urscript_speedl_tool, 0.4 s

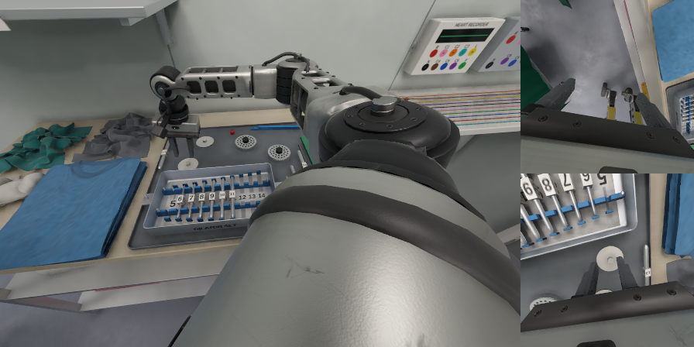R -238 381 433, -13 99 -2, -99 -13 -11, 34. L -518 210 -73, 0 100 0, 50 0 87, 110. Base. Head -60 48. Camera 466, 0 74 67, 100 0 0

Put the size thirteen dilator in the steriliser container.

speedl(in_tool([-0.153, 0.158, 0.028, -0.20, 0.01, 0.00]), a=5) # right
rq_move(177) # right
speedl(in_tool([0.000, 0.000, 0.000, 0.00, 0.00, 0.00]), a=5) # left
rq_move(0) # left
set_base([0.000, 0.000, 0.000])
set_head([0.00, 0.00])
